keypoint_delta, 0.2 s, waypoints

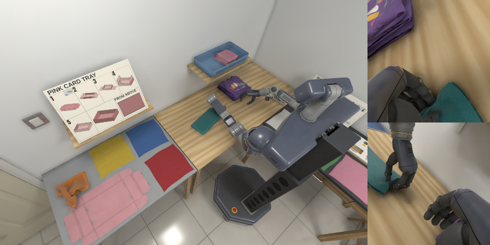R 520 1112 1010, -29 96 -3, -89 -26 38, 47, tips 15 16 124, 21 78 125, 4 78 126, -13 78 122, -28 80 109. L 297 1207 969, -7 99 -11, -65 -13 -75, 10, tips 16 -39 121, 20 -62 124, 4 -65 124, -13 -63 122, -27 -65 109. Base. Camera 1225, 2 81 58, 100 -2 0

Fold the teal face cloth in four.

R500500500500500500500500500t500500500i500500500m500499500r500500500l500500500 L490497489523506526511499512t500496499i500504499m500503500r500502500l500502500 B500500500
